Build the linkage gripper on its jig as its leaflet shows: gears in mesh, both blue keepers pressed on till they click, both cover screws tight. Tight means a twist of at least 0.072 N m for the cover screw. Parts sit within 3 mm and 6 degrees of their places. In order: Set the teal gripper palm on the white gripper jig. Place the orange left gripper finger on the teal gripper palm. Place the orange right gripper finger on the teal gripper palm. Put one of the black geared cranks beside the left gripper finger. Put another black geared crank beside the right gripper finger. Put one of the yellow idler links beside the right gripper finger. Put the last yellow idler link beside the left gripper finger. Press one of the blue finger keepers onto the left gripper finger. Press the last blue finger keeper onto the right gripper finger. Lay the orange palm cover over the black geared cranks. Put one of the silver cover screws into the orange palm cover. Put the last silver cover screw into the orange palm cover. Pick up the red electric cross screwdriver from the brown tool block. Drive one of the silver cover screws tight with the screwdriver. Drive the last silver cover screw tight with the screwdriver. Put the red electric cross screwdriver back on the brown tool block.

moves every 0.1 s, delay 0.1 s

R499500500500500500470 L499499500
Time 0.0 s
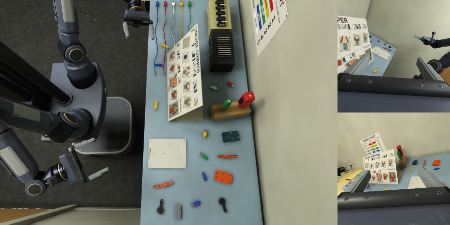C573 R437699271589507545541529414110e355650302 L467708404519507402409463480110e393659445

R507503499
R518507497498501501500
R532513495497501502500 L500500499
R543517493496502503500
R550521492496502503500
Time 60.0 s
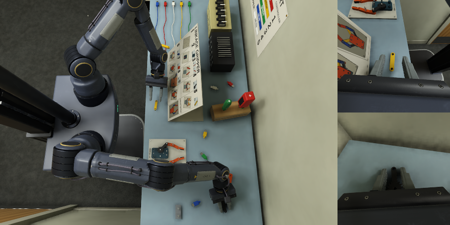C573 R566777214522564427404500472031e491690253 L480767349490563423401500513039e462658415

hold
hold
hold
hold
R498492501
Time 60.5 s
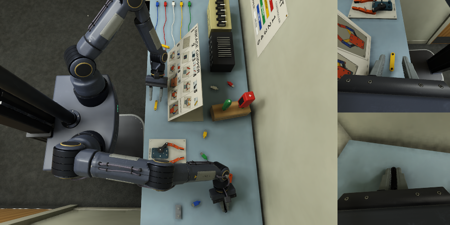C573 R566777214522564427404500472012e491690253 L480767349490563423401500513039e462658415

R498479502
R495473514500497500500e498474501
R490479534500494500500e496469509
R485487549500492500500e496470519
R481492555500491500500e496473524
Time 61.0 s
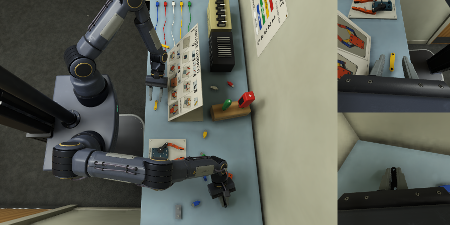C573 R563768223526564428406500466012e490680254 L480767349490563423401500513039e462658415

R475494553500491500500e495475522
R468495548500491500500e493475520
R461495543500491500500e491474519
R456496540500491500500e490475518
R453496534500492501500
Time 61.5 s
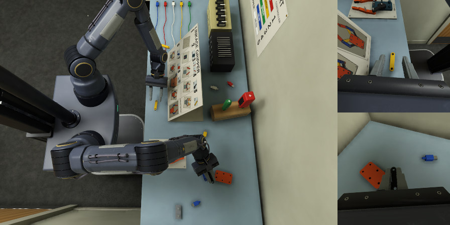C573 R548765249538564433413500451012e486665265 L480767349490563423401500513039e463658415

R450496531500492501500
R448496527500492500500
R446497523500493500500
R444497518500493500500
R444496514500493500500
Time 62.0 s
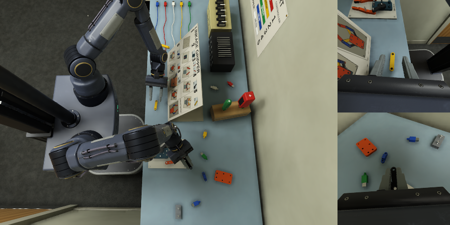C573 R521763264548564440421500438012e480653274 L480767349490563423401500513039e463658415

R444498511500494501500e494494512
R444500510500494501500e496499514
R455505508500495500500e501507516
R473514505
R489515501
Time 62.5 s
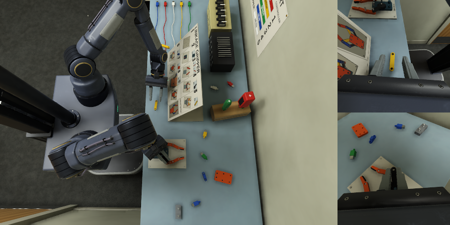C573 R495764269554564446429501430012e477650282 L480767349490563423401500513039e463658415

R496509499
hold
R499500499
hold
R500501499 L499503497500500500491
R500503499500502500500 L498509492
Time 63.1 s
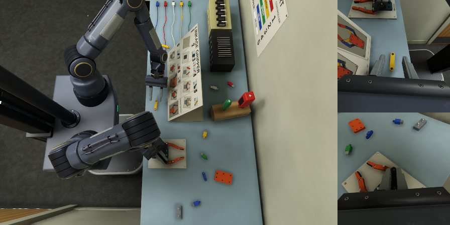C573 R494767269554564445428500430012e479655285 L480767349490563423401500513039e463658415

R500504499499503500500 L498514489
R499504499 L499517489
R499503499500501500500 L499516492
R499503499 L499513496
R499504499 L499508499
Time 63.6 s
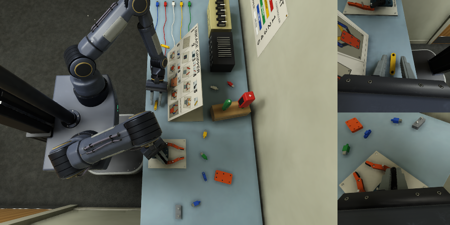C573 R494769269552564443426500432012e480657286 L480774345490563423401500513030e467666415

R499505500 L499503500
R499506499
R499506499
R499505499
L499500499
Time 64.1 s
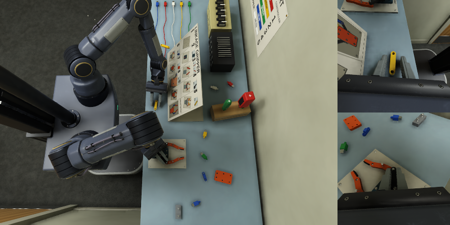C573 R494772269552564443426500432012e481660287 L480776345490563423401500513030e467668415

hold
hold
hold
R499499500500500500515 L499499500500500500469
hold
hold
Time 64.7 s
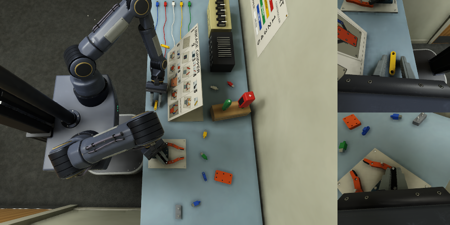C573 R494773269552564443426500432012e481661287 L480776345490563423401500513030e467668415

R499500499
hold
hold
R500493499 L500493498
R500482498 L500482498e493485500
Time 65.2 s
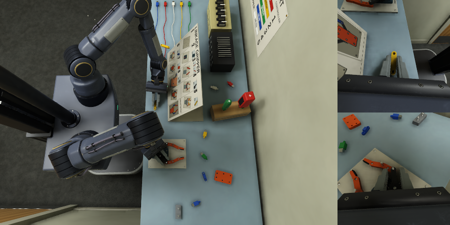C573 R494773269552564443426500432027e481661287 L480776345490563423401500513012e467668415

R506471493 L502476489500497500500
R515465483500499500500 L506478473500490500500
R525463474499499499500 L511484457500485500500
R529464470499499499500 L513491450500482499500
R531465469499499499500 L513495449500482499500
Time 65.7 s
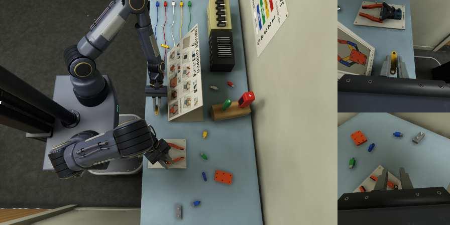C573 R502757262553563443427500432027e475646277 L484767332501563422400500498012e465663415

R531465469499499499500 L513496449500481500500
R530465469499499499500 L512495449500481500500e499598527
R530465470499499499500 L513494450500481500500e500612511
R530465469499499498500 L516493450499480499500e507603484
R529466469499498498500 L517494450499480499500e514583461
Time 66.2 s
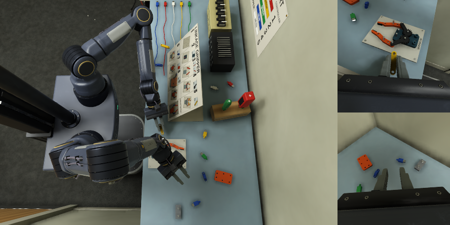C573 R518740246554562444428499430027e462632260 L490765306525563427406499467012e467700424

R529466469 L516494448500480499500e520565445
R528468471499499499500 L515495449500480500500e523544436
R525472475 L513497450500481500500e527519432
R519478481 L513500452500482499500e529496431
R510486490500499499500 L509505463500486499500e523485443
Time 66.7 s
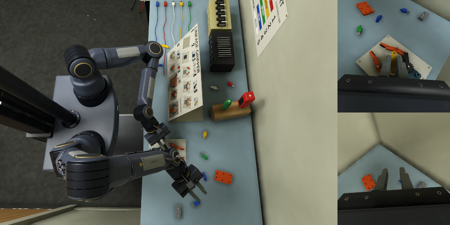C573 R533724232556561444430500429027e453627251 L498763280548563439422499437012e477727397

R504493496 L505512479500492499500e514485465
L501513494e506490488
R499499502
L499502500
hold
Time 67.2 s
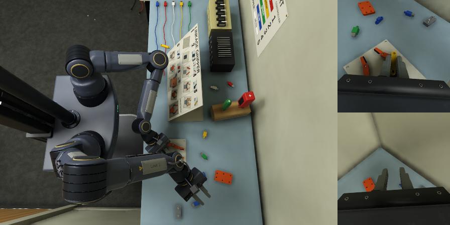C573 R535722230557560444430500428027e452626250 L501768272555563445429500430012e484722381

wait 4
R499499501
hold
hold
L500500501
L501502502499502500500
hold
hold
L499500500
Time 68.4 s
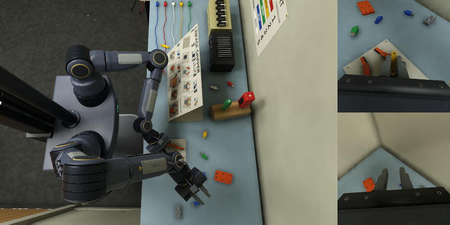C573 R535722230557560444430500428027e452626250 L501768273554563443428499431012e484722382

L499502500
L499503500
L499503501
L499504501
L499506500
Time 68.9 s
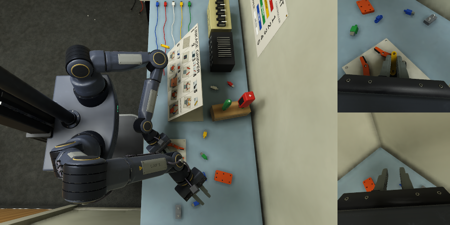C573 R535722230557560444430500428027e452626250 L501770273554563443428499431012e484723382

L499506500e500500498
L499506500e502496497
hold
hold
R499499501
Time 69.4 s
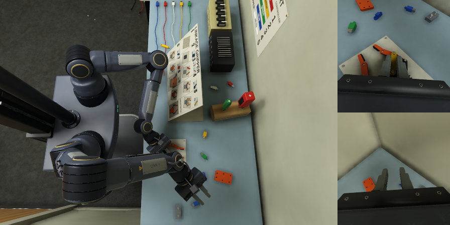C573 R535722230557560444430500429027e452626250 L501773272554563443428500431012e484723381

hold
L499499501500500500514
L499499501500500500505
hold
hold
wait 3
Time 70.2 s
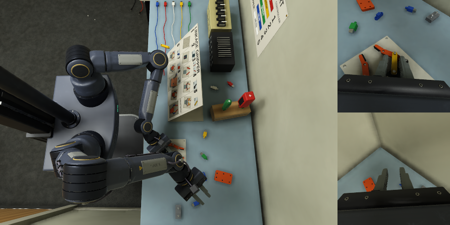C573 R535722230557560444430500428027e452626250 L502772273554563444428500431026e484722382

hold
hold
L499500500
L499498500
L499487502
L499476507
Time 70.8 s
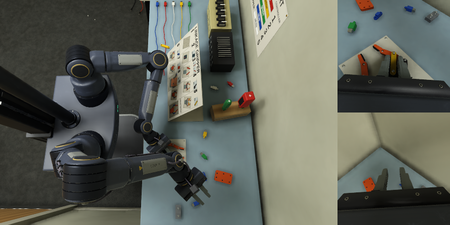C573 R535722230557560444430500428027e452626250 L501772273553563443428499431017e484722381

L498476524501498500500
L497482542501496500500
L497487553500496500500
L497490556500496500500
L496492556500496501500e477489551
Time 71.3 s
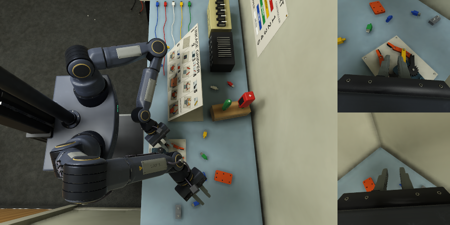C573 R535722230557560444430500428027e452626250 L500762290556563446431500428017e480713400

L496493557501495501500e473488553
L496494557501495501500
L496495556501496500500
L497496556500496500500
L497497557500495500500
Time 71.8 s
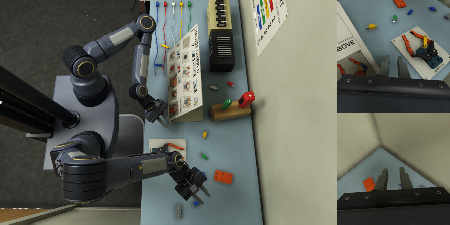C573 R535722230557560444430500428027e452626250 L499759317559564451436500423017e468707422

L496499556501495501500
L496499555501496501500
L497499556501496501500
L497500556500496500500
L496500556500496500500
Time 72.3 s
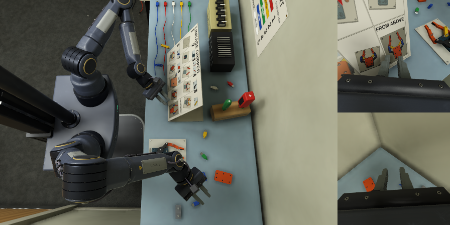C573 R535722230557560444430500428027e452626250 L497759349562565457443500418017e435690445

L496500557501495500500
L497499557501495501500
L497500556500496501500
L497501557500496500500
L496502556501495500500
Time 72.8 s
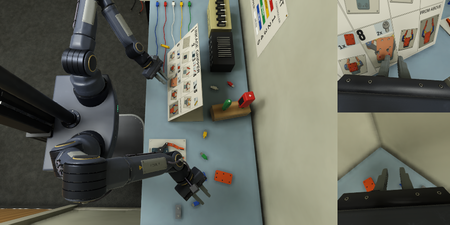C573 R535722230557560444430500428027e452626250 L496759376564566462449499414017e415677448

L496503555501495501500
L497504556501496501500
L497506555500496500500
L496507555500495500500
L496508555500495501500
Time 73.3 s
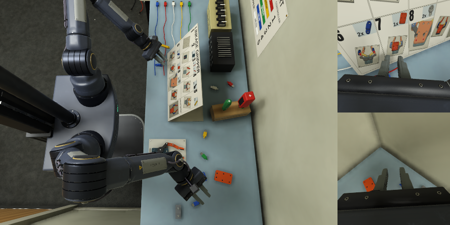C573 R535722230557560444430500428027e452626250 L494761405566567467456500410017e402668446

L496509555501496501500
L497510553501496500500
L497510549501496500500
L497508539500496500500
L498505527
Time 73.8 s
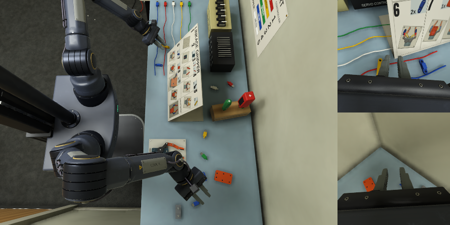C573 R535722230557560444430500428027e452626250 L492766433568568473463500407017e400668446

L499502513
L499500505
hold
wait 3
L500498498
hold
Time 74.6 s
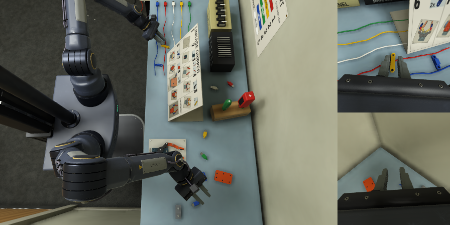C573 R535722230557560444430500428027e452626250 L492768441569568474465499406017e400670446

hold
hold
L504505497501500501514
L509511495
L511516495
L508517497
